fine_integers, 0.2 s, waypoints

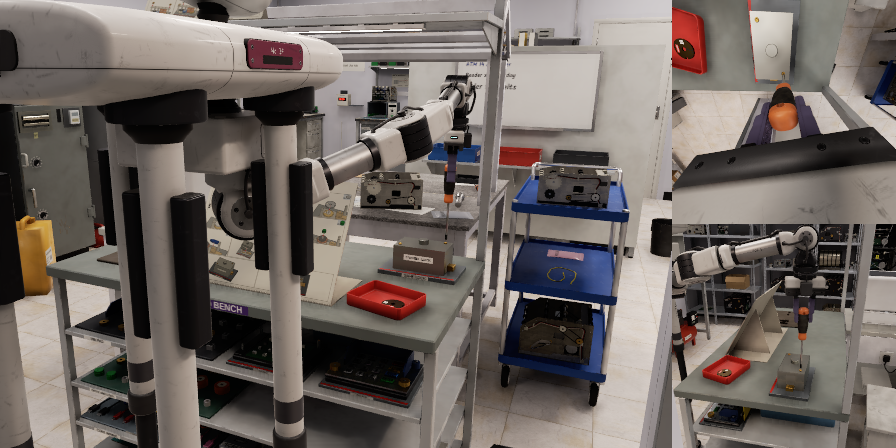R 842 -252 265, 0 1 -100, 97 23 0, 31. Base. Camera -629 -561 514, 89 38 -25, 40 -92 1
84168,-25168,26480,-19414,-24623,-122,3110,0,0,0

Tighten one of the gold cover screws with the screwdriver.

84122,-25130,26027,-19416,-24625,-124,2153,-3,5,0
